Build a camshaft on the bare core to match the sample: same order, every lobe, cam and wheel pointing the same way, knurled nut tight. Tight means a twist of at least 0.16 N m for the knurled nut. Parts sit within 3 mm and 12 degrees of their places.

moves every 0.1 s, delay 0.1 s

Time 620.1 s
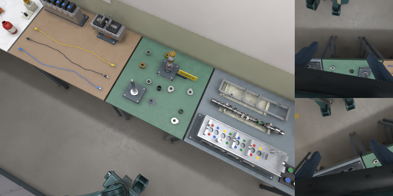C575 R524701189499600500423499563110e560665125 L476693214500600500423500564110e412673196

hold
R500498500 L500498500
R500492500e500492500 L500492500e500492500
R500484500e500483500 L500484500e499484500
R500478500e500479500 L500478500e500479500
R500474500e499479501 L500474500e502478499
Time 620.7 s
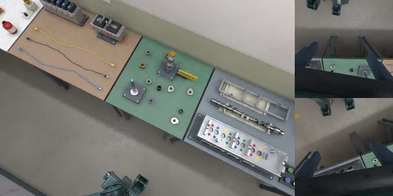C575 R524695189499600500423499563110e560660126 L476686214500600500423500564110e413667196

R500475500e499479501 L500475500e502478499
R500479500e500479500 L500479500e500479500
R500480500e500479500 L500480500e500479500
R500480500e500479500 L500480500e500480500
R500480500e500480500 L500480500e500480500
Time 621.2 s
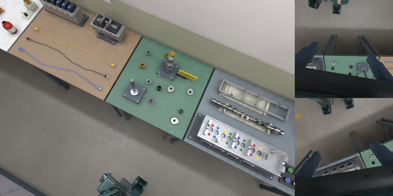C575 R524682189499600500423499563110e560648126 L476674214500600500423500564110e413655196

R500480500e500480500 L500480500e500480500
R500482500e501480500 L500482500e499481500
R500487500e502480499 L500487500e497482501
R500494500e502488499 L500494500e497490501
hold
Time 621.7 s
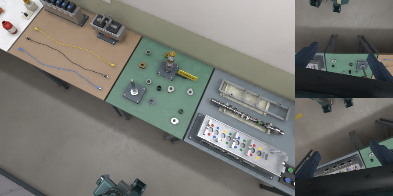C575 R524674189499600500423499563110e560638125 L476666214500600500423500564110e412645196

hold
hold
hold
B501501500
B503504501
B507508503
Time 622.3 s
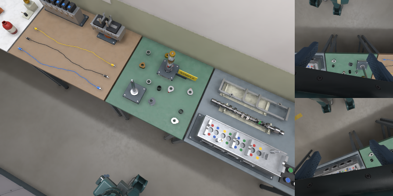C575 R524674189499600500423499563110e560638126 L476666215500600500423500564110e412646197

B511512505
B514516506
B517520507
B521524509
B524528510
